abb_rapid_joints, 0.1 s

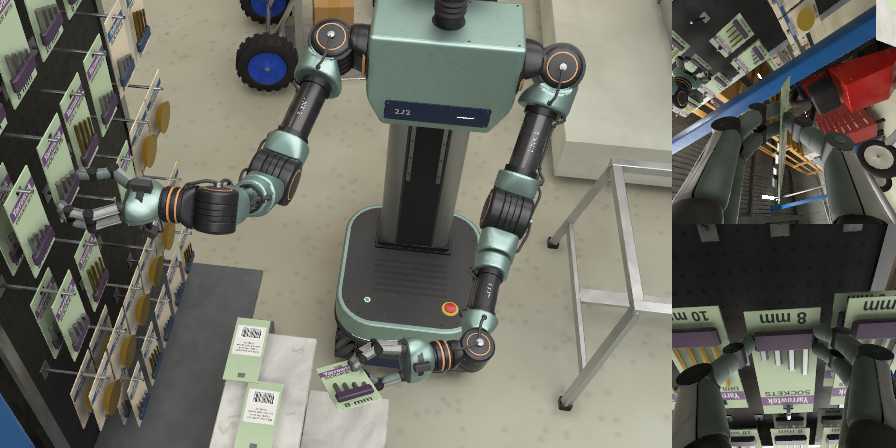R joints 64 15 66 -78 -83 -40, 622 -592 815, 0 -100 2, 100 0 0, 62, tips 0 -40 146, 12 39 147, -12 39 147. L joints 40 -13 42 -91 62 44, 679 -108 462, 33 -94 7, 55 14 -82, 0, tips 0 6 145, 12 -8 146, -12 -7 146. Torso joints 507. Camera 1422 -76 1741, -65 -7 -76, -13 99 2
T_ROB_R: MoveAbsJ [63.7,14.5,66.2,-77.8,-83.5,-40.1], vmax, fine, tool0;
T_ROB_R: g_MoveTo 61.9;
T_ROB_R: Set_thumb [0.0,-40.1,145.6];
T_ROB_R: Set_index [11.5,38.9,146.6];
T_ROB_R: Set_middle [-11.5,39.0,146.5];
T_ROB_L: MoveAbsJ [39.9,-12.5,41.5,-91.0,61.9,44.4], vmax, fine, tool0;
T_ROB_L: g_MoveTo 0.0;
T_ROB_L: Set_thumb [0.0,5.6,144.9];
T_ROB_L: Set_index [11.5,-7.7,146.1];
T_ROB_L: Set_middle [-11.5,-7.5,145.9];
Set_torso [507.5];

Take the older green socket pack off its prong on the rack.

T_ROB_R: MoveAbsJ [63.4,13.2,67.1,-79.0,-84.2,-40.6], vmax, fine, tool0;
T_ROB_R: g_MoveTo 47.0;
T_ROB_R: Set_thumb [0.0,-28.4,144.3];
T_ROB_R: Set_index [11.5,29.3,145.6];
T_ROB_R: Set_middle [-11.5,29.4,145.5];
T_ROB_L: MoveAbsJ [39.9,-12.5,41.6,-91.0,61.9,44.3], vmax, fine, tool0;
T_ROB_L: Set_thumb [0.0,-11.6,135.7];
T_ROB_L: Set_index [11.5,9.0,137.3];
T_ROB_L: Set_middle [-11.5,8.2,138.2];
